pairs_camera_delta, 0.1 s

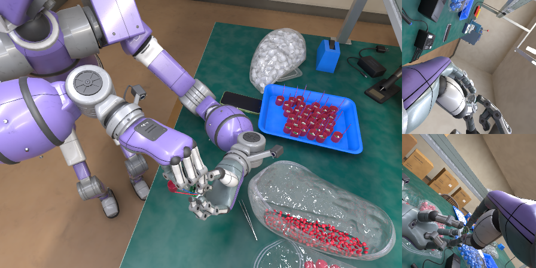R -16 88 441, 35 85 39, 77 -3 -63, 6, tips 15 33 124, 15 63 125, 6 45 63, -10 43 56. L -1 101 454, -59 -20 -79, 16 -98 13, 16, tips 14 -29 124, 24 -59 125, 5 -61 125, -10 -43 56. Camera 1453, 1 -61 -80

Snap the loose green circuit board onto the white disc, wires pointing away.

R: position x=+1 y=+1 z=+2 grip=-6 thumb thumb_x=+1 thumb_y=+10 thumb_z=-3 index index_x=+1 index_y=-9 index_z=-3 ring ring_x=+0 ring_y=+0 ring_z=+0 | L: position x=+0 y=+0 z=+0 grip=-15 thumb thumb_x=+0 thumb_y=-15 thumb_z=-5 index index_x=-1 index_y=+4 index_z=-1 middle middle_x=+1 middle_y=+10 middle_z=-4 ring ring_x=+0 ring_y=+0 ring_z=+0
